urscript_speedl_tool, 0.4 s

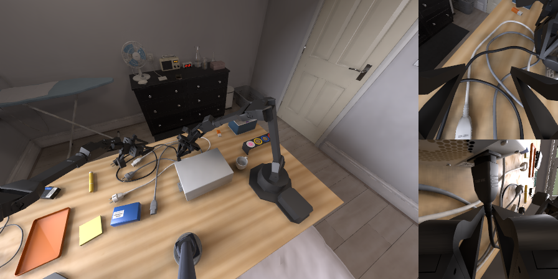R -167 611 465, -67 61 -42, -59 -78 -21, 10. L -330 577 500, 60 61 52, 72 -14 -68, 66. Camera 669, 0 72 69, 100 0 0

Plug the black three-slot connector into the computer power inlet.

speedl(in_tool([0.014, -0.001, 0.005, 0.00, 0.04, 0.00]), a=5) # right
rq_move(62) # right
speedl(in_tool([0.001, 0.000, 0.001, 0.00, 0.00, 0.00]), a=5) # left
rq_move(0) # left
